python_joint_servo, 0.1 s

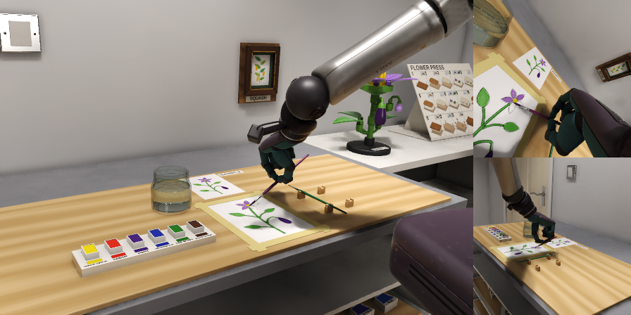R joints 16 54 61 112 69 -55 -98, 524 197 51, 11 -26 -96, 94 34 2, 0, tips 17 37 106, 19 53 109, 7 44 65, -10 42 58, -21 40 53. Torso joints 696. Base. Camera -306 469 359, 94 -20 -28, -19 -98 4
arm.servo_j([0.278, 0.939, 1.058, 1.955, 1.202, -0.968, -1.706])
arm.gripper.move(0.000)
arm.move_thumb(0.017, 0.037, 0.106)
arm.move_index(0.019, 0.053, 0.109)
arm.move_middle(0.007, 0.044, 0.065)
arm.move_ring(-0.010, 0.042, 0.058)
arm.move_little(-0.021, 0.040, 0.053)
torso.move(0.696)
base.move(0.000, 0.000, 0.000)

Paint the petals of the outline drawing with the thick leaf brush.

arm.servo_j([0.276, 0.946, 1.049, 1.964, 1.184, -0.968, -1.689])
arm.gripper.move(0.001)
arm.move_thumb(0.018, 0.040, 0.105)
arm.move_index(0.020, 0.049, 0.106)
arm.move_middle(0.006, 0.044, 0.065)
arm.move_ring(-0.011, 0.043, 0.057)
arm.move_little(-0.020, 0.040, 0.054)
